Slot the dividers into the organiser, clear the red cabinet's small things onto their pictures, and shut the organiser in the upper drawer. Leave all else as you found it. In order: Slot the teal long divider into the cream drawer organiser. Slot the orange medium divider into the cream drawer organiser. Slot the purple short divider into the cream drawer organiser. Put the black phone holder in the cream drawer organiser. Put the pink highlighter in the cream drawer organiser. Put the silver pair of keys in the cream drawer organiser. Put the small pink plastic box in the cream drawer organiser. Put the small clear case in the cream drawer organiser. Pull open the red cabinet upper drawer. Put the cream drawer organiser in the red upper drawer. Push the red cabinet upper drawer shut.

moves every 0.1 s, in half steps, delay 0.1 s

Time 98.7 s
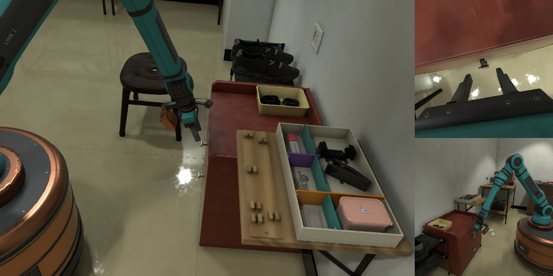C539 R503704508534594499498500400055

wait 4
R500496496
hold
hold
hold
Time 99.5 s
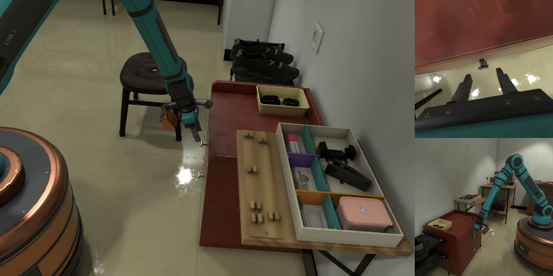C539 R503704508534594499498500400055

hold
R502510500
R508522500
R512534500
R516540500
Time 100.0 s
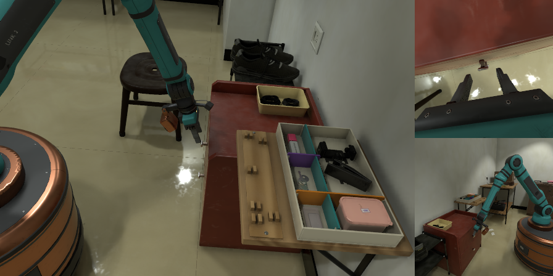C539 R504707508534594499498500400055

R516542500
R516544500
R514538500
R510530500
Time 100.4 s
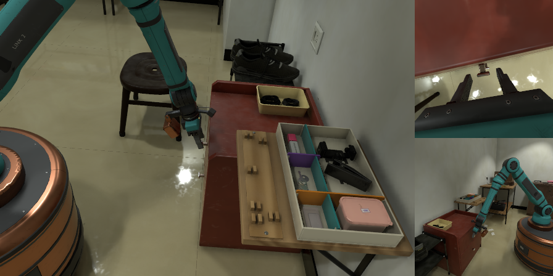C539 R507714508534594499498500400055

R506518500
hold
hold
R498498500500500500460
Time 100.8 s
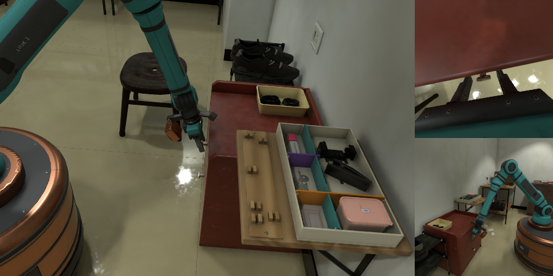C539 R508717508534594499498500400055

R498498500500500500460
R498498500500500500460
R498498498500500500470
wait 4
R486498498
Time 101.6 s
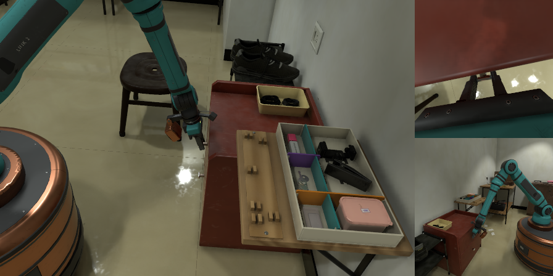C539 R508717508534594499498500400030

R470498499
R444498499
R424498500
R404498500
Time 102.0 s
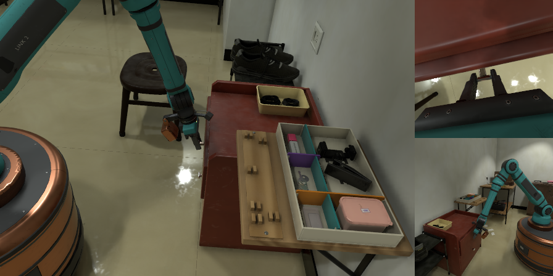C539 R503717508534594499498500400030

R392498500
R382498501
R380498501
R380498501
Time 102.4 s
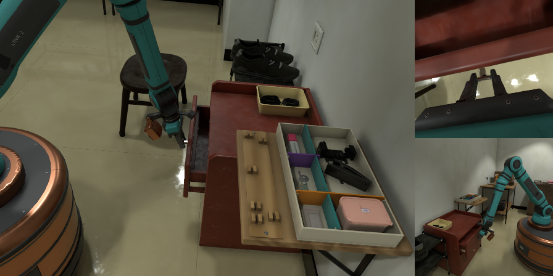C539 R486717509535594499498500400030

R380498501
R380498501
R380498501
R380498501
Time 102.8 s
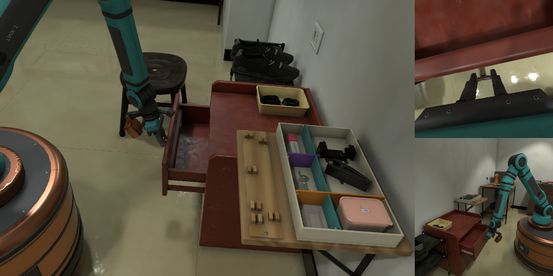C539 R467717509535594499497500400030

R382498501
R386498501
R394498501
R408498500
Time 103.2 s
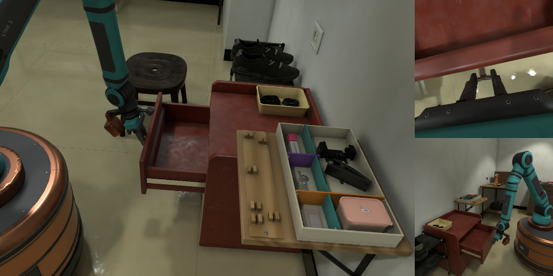C539 R449717509535594499497500400030

R422498500
R440498500
R456498499
R474498499
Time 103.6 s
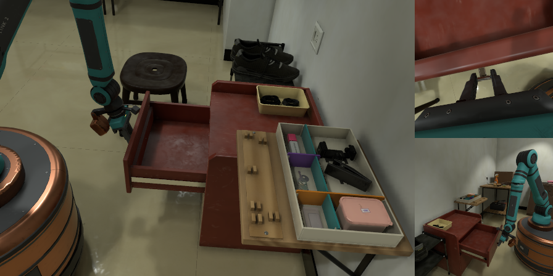C539 R436717510535594499497500400030

hold
hold
hold
hold
R498498498500500500520
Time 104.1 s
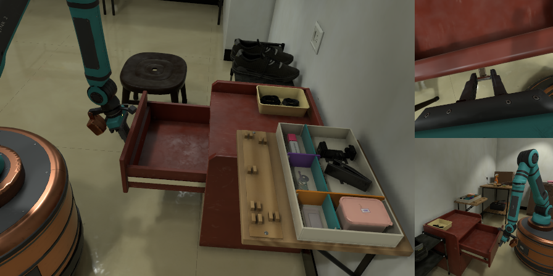C539 R434717510534594499498500400030

hold
hold
hold
R498488498
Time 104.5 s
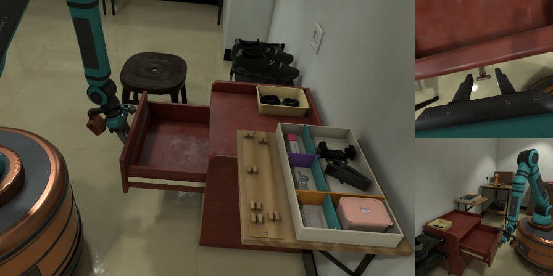C539 R434717510534594499498500400050

R492470498
R484442500
R476416501
R472396499500502500500
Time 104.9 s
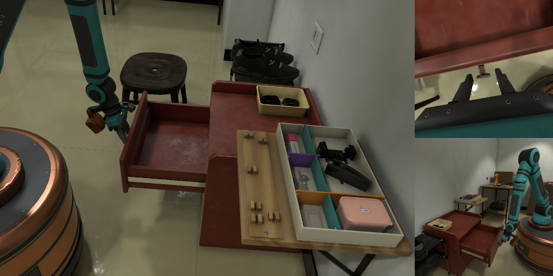C539 R433714510534594499498500400050

R476386495500508502500
R488386490502516504500
R505396484502528508500
R523410477503540510500
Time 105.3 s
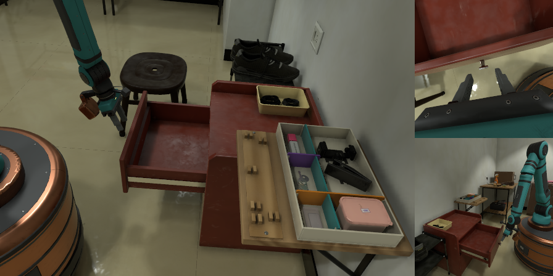C539 R429696509534594498494500400050

R537422472501552512500
R550428468504562514500
R563424463506572515500
R573418459508580516500
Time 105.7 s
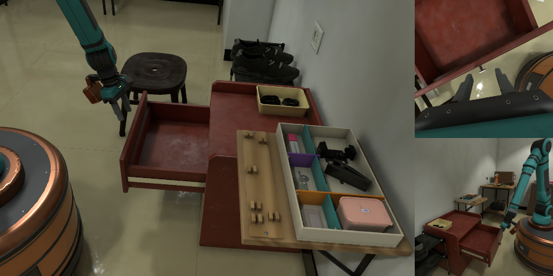C539 R435683505527596492469501405050

R580412458512586517500
R582410458514588515500
R584410458515590513500
R583410459516588513500
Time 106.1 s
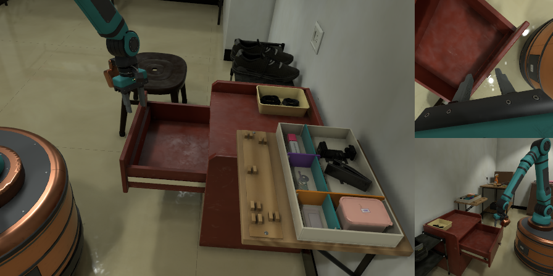C539 R447670498513598488429501429050

R582412462515586509500
R578418465515580506500
R567428470514570504500
R556440475512558502500
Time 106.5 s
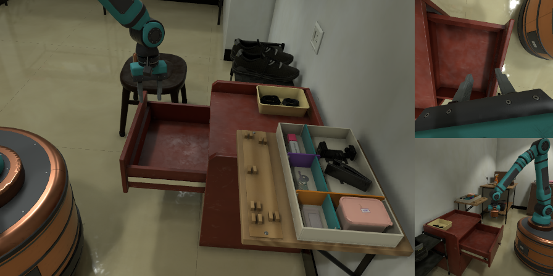C539 R461656492502600494404500471050

R542454482510542500500
R530468485506530499500
hold
hold
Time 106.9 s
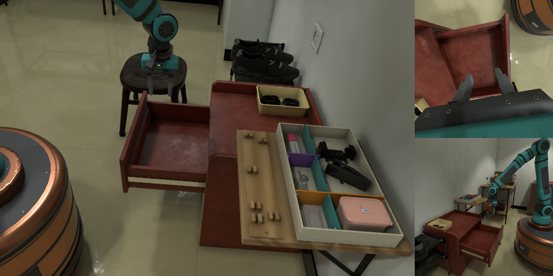C539 R469648489500600500400500499050

R502496498
hold
hold
R510494486
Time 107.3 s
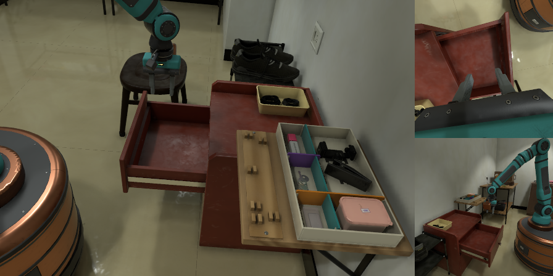C539 R470647488500600500400500502050

R525490471
R549486447
R568482427
R586476406
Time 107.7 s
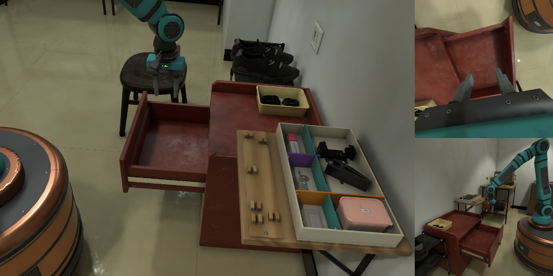C539 R475646483500600500400500502050

R598474394
R606470388
R608472384500500500492
R610470382
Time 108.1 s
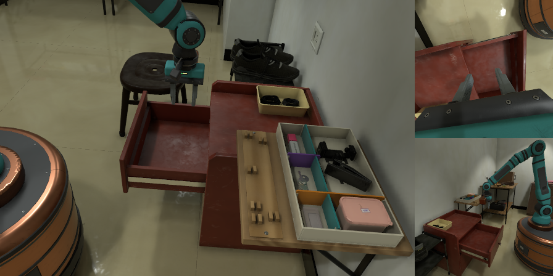C539 R491642467500600501400500502050

R610472382498500500490
R609470382
R607472382498500498492
R610470382
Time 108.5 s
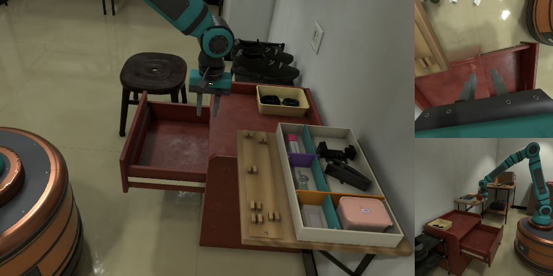C539 R509638448499600501400499502026

R610472382500500498491
R609472384
R609472384
R609470384
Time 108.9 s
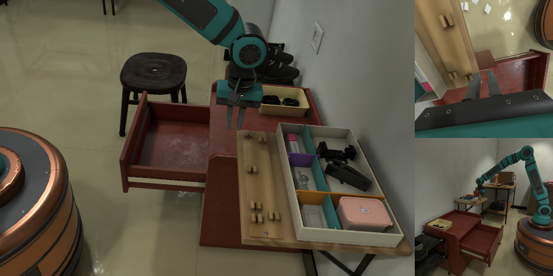C539 R527633429500600501400500502017

R607472384
R604472388
R600474394
R586480406
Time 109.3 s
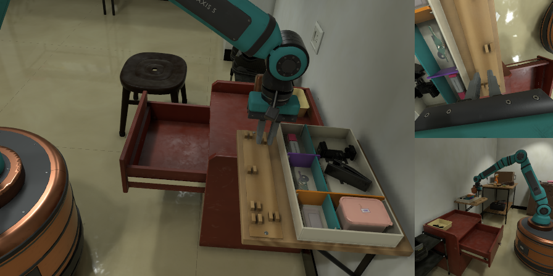C539 R544629411500600501400500502017

R572490422
R549502447
R529514467
R514514484
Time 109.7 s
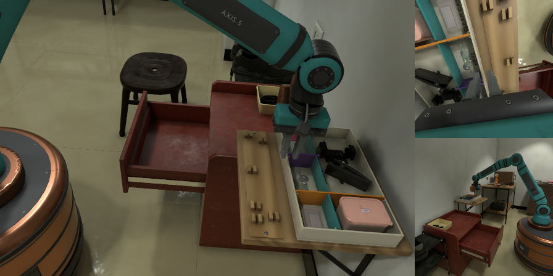C539 R556628399500600501400500502017

R506508494
hold
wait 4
R498496504
hold
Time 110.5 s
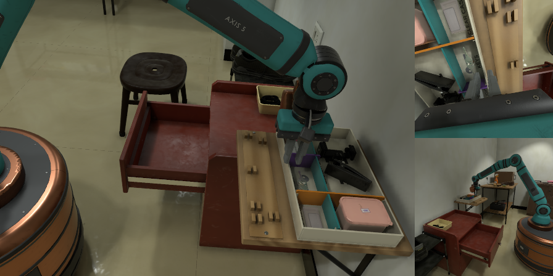C539 R557630397500600501400500502017

hold
hold
R498498500
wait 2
R498510502
R498522502
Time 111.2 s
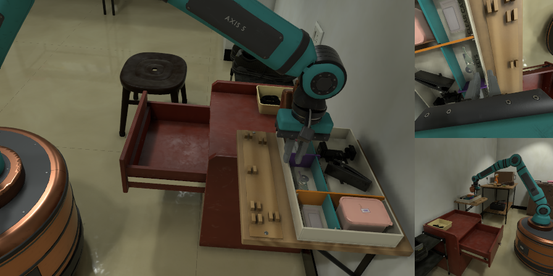C539 R557630398500600501400500502017

R498536502
R498542500
R498544500
R500544500
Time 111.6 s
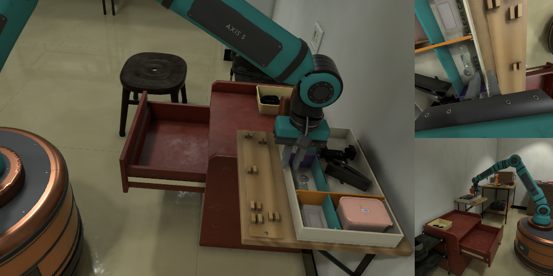C539 R557636398500600501400500502017

R500540502
R500532502
R498520500
hold
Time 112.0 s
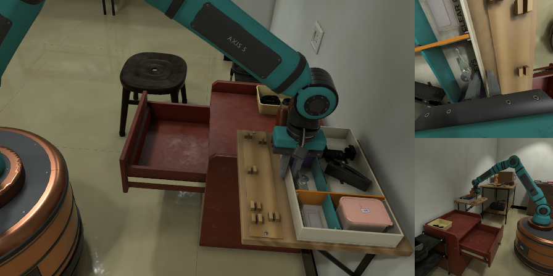C539 R557643398500600501400500502017

hold
hold
R498498502500500500483
hold
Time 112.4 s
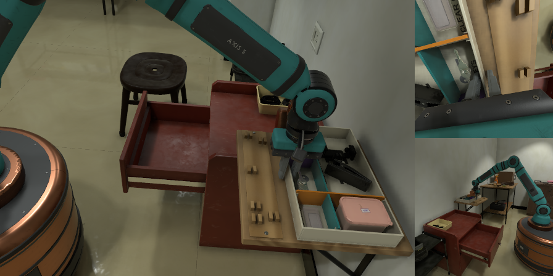C539 R557643398500600501400500502017

hold
hold
R498492500
R498484500
R498474500
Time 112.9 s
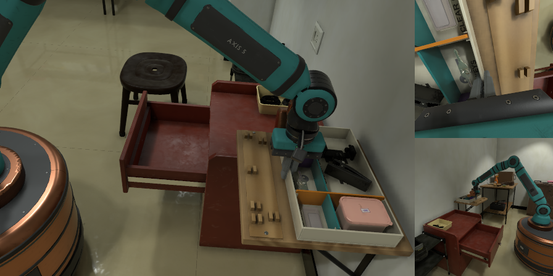C539 R557643398500600501400500502004

R500462500
R502456500
R502452500
R500462500500500494500
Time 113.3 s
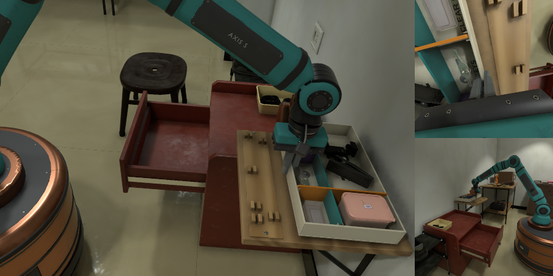C539 R557639398498600501400498502004

hold
hold
hold
hold
R490494510
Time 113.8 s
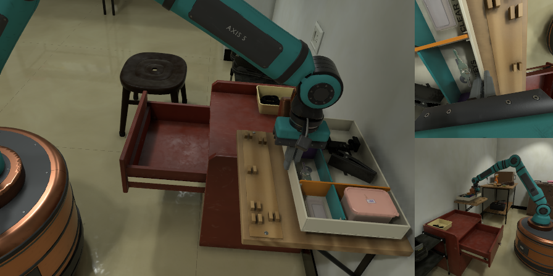C539 R557636398499600501400499502004

R478492522
R463492541
R447492557
R430494576500500496500
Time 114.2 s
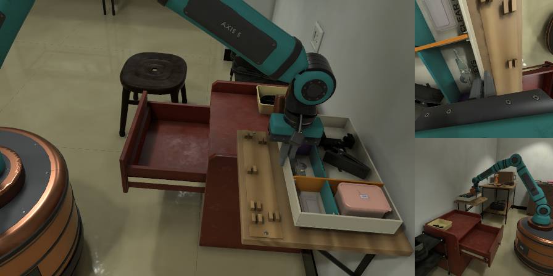C539 R553636402499600501400499502004

R418494590
R410494600
R406494602
R404494604
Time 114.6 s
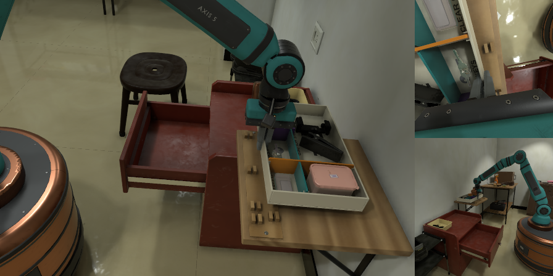C539 R540635416500600500400500502004

R402492604
R402494604
R402494604
R402494604
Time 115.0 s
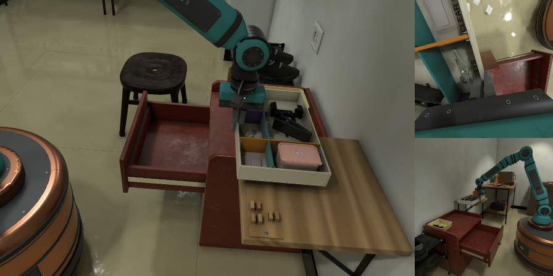C539 R524635433500600500400500502004

R402494604
R402494604
R404494604
R404494604
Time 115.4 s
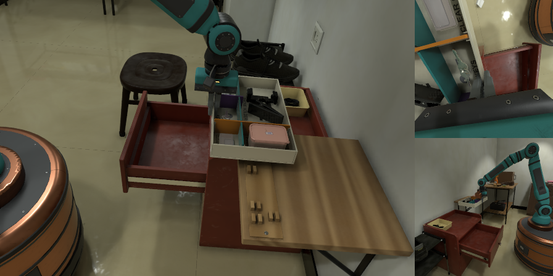C539 R509635450500600500400500502004

R404492604
R402494604
R402494604
R402494604
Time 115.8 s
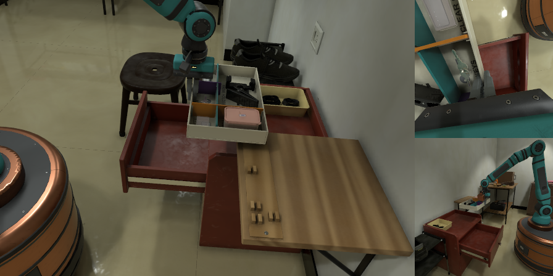C539 R493635467500600500400500502004

R404492604
R404494604
R404496604
R406506600
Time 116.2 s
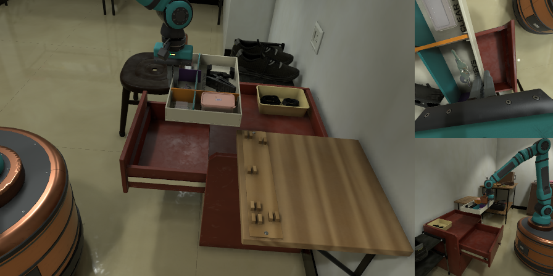C539 R477635484500600500400500502004

R410518598
R418538588
R428558578
R443576561
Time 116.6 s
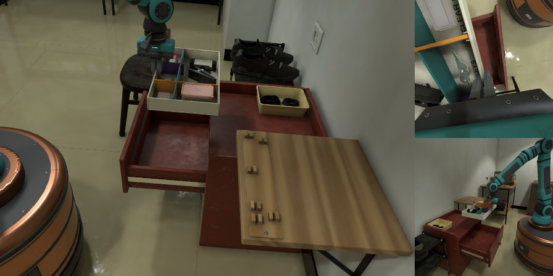C539 R463640500500600500400500502004

R457592547
R473598531
R482602518
R490602508
